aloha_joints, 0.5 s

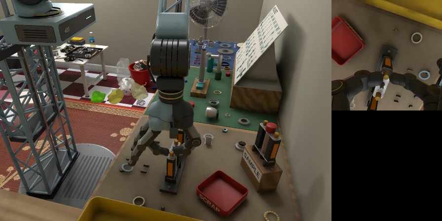R joints -2 68 -55 104 75 52 84, 589 -397 883, 2 -2 -100, -99 -11 -2, 10, tips 0 -19 157, 30 105 171, 0 15 160, -30 105 171. Torso joints 622. Base. Camera 634 -916 1359, -10 84 -54, 99 12 0
[-0.042, 1.191, -0.966, 1.812, 1.301, 0.903, 1.460, 0.07, 0.000, -0.019, 0.157, 0.030, 0.105, 0.171, 0.000, 0.015, 0.160, -0.030, 0.105, 0.171, 0.622, 0.000, 0.000, 0.000]

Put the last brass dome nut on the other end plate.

[0.009, 1.143, -0.899, 1.785, 1.187, 0.875, 0.784, 0.00, 0.000, -0.014, 0.158, 0.030, 0.124, 0.157, 0.000, 0.010, 0.160, -0.030, 0.125, 0.157, 0.620, 0.000, 0.000, 0.000]
